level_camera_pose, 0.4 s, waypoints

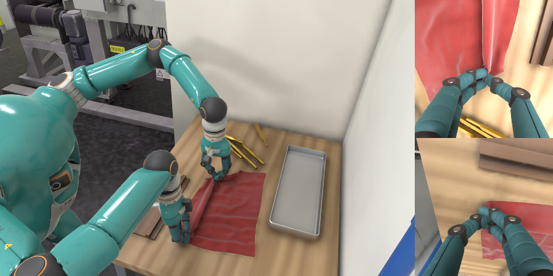R -58 680 477, 16 98 -7, 13 5 99, 0, tips 0 7 141, 12 -1 147, -12 -5 144. L 37 673 703, 7 100 -3, -92 7 38, 0, tips 0 8 145, 12 -2 145, -12 -2 146. Base. Camera 1583, 1 60 80, 100 -1 0
R486670369516598493513505599000t500500500i500500500m500500500 L509668426507600497408507538000t500500500i500500500m500500500 B500500500

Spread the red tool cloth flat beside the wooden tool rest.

R480670372t500512492i500482489m500488493 L509671426500600500407500538000t500476486i500516491m500518490
